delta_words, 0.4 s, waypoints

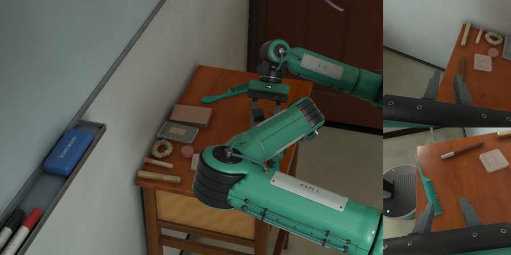R 175 1120 1407, -18 75 -63, -96 -1 27, 48. L 100 1063 1186, -68 73 6, 9 0 100, 26. Camera 1191, -1 62 78, 100 2 0

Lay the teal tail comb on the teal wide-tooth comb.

R right 25 up 4 near 58 ccw 12 tipright 1 L right 0
